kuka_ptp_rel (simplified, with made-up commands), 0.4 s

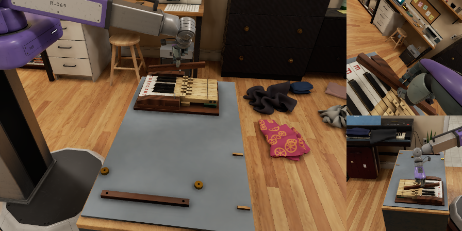R joints -17 75 153 40 -76 -99, 591 295 146, 1 4 -100, -27 96 3, 9, tips 15 36 122, 24 60 122, 7 60 123, -8 28 65, -17 31 57. Torso joints 688. Base. Camera 699 -758 663, -9 79 -61, 99 12 0

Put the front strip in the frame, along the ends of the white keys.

PTP_REL {A1 -4.23, A2 -0.80, A3 -22.8, A4 -7.79, A5 -18.47, A6 -25.72}
GRIP(0.0)
